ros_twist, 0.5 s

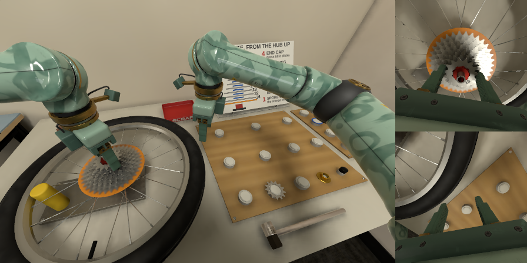R 518 -124 140, 0 1 -100, 87 -50 -1, 57. L 478 146 143, 0 1 -100, -77 -64 -1, 63. Base. Head -14 43. Camera 205 -20 442, 71 -18 -68, -25 -97 0

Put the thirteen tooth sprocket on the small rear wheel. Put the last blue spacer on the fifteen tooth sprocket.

right_twist: {linear: {x: 0.029, y: -0.194, z: -0.032}, angular: {x: 0.00, y: -0.01, z: 0.00}}
right_gripper: {position: 0.060}
left_twist: {linear: {x: -0.011, y: -0.019, z: 0.072}, angular: {x: 0.00, y: 0.00, z: 0.00}}
left_gripper: {position: 0.074}
cmd_vel: {linear: {x: 0.000, y: 0.000}, angular: {z: 0.000}}
head: {pan: 0.00, tilt: 0.00}
